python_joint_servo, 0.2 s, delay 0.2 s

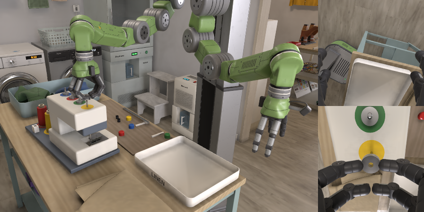R joints -39 54 11 39 132 132 -32, 552 191 1044, 0 0 -100, -92 -39 0, 19, tips 18 -17 131, 18 18 131, -18 9 127, -18 -9 127. L joints 95 -21 74 61 118 150 -123, 47 587 998, 0 0 -100, 84 55 0, 126, tips 18 74 147, 18 -74 147, -18 -74 147, -18 74 147. Torso joints 805. Base. Camera 619 1169 1422, -31 -87 -39, -94 33 1
right.servo_j([-0.688, 0.950, 0.189, 0.683, 2.304, 2.296, -0.555])
right.gripper.move(0.019)
right.move_thumb(0.018, -0.017, 0.131)
right.move_index(0.018, 0.018, 0.131)
right.move_middle(-0.018, 0.009, 0.127)
right.move_ring(-0.018, -0.009, 0.127)
left.servo_j([1.660, -0.370, 1.291, 1.059, 2.068, 2.613, -2.155])
left.gripper.move(0.126)
left.move_thumb(0.018, 0.074, 0.147)
left.move_index(0.018, -0.074, 0.147)
left.move_middle(-0.018, -0.074, 0.147)
left.move_ring(-0.018, 0.074, 0.147)
torso.move(0.805)
base.move(0.000, 0.000, 0.000)

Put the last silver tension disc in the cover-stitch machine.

right.servo_j([-0.688, 0.947, 0.162, 0.687, 2.331, 2.253, -0.526])
right.gripper.move(0.004)
right.move_thumb(0.019, -0.010, 0.128)
right.move_index(0.018, 0.008, 0.126)
right.move_middle(-0.018, 0.007, 0.127)
right.move_ring(-0.018, -0.008, 0.127)
